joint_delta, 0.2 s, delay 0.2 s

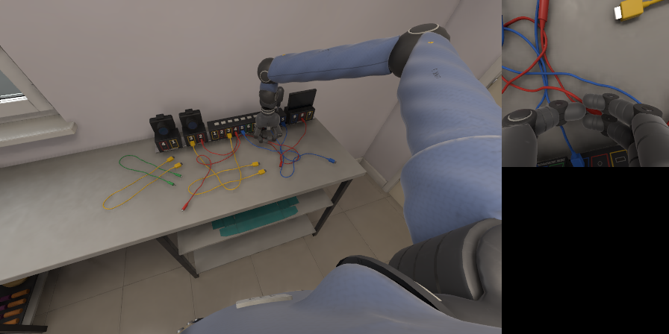R joints 96 43 -112 91 -73 -1 70, 827 -353 40, 4 -6 -100, 38 92 -4, 0, tips 0 -11 158, 15 5 160, -15 7 158. Torso joints 757. Base. Head -19 49. Camera 132 -32 710, 62 -21 -76, -32 -95 0

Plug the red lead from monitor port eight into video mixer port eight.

R486513500517519495535500t500503498i500496498m500499500 T499 B500500500
